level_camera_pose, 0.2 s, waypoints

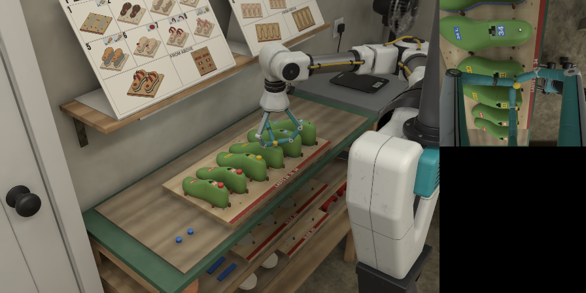R 133 694 1094, 0 100 0, 31 0 -95, 9, tips 0 -4 165, 13 7 167, -12 7 167. Base. Camera 785, -3 53 85, 100 5 0
R533674523500600500531500405009t500500500i500500500m500500500 B500500500

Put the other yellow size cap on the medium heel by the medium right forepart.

R534675525500600500531500405000t500501499i495499498m505499498
